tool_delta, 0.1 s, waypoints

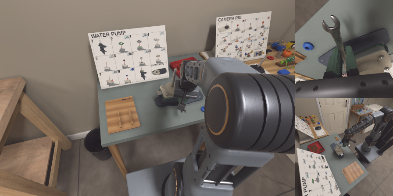R 163 495 429, 3 99 14, -99 1 16, 11. Base. Head -14 49. Camera 590, 0 75 66, 100 0 0

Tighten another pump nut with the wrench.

R500510499501500515489 B500500501 E501499
